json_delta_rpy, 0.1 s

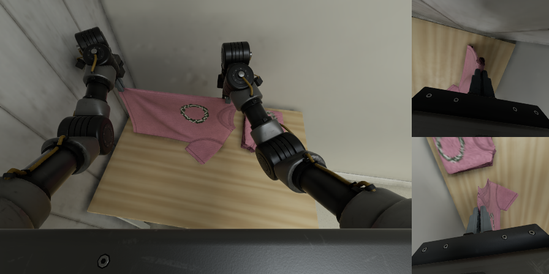R 637 -86 269, 11 -1 -99, -98 14 -12, 4. L 700 339 269, 11 -1 -99, 98 -15 12, 3. Base. Head 0 58. Camera 120 1 826, 53 0 -85, 0 -100 0

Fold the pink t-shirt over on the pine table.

{"right": {"position": {"x": 2.5, "y": -2.1, "z": 8.8}, "rotation": {"roll": -0.1, "pitch": -1.6, "yaw": 0.0}, "grip": 0.00}, "left": {"position": {"x": 2.1, "y": -1.8, "z": 9.1}, "rotation": {"roll": -0.1, "pitch": -1.7, "yaw": 0.0}, "grip": 0.00}}
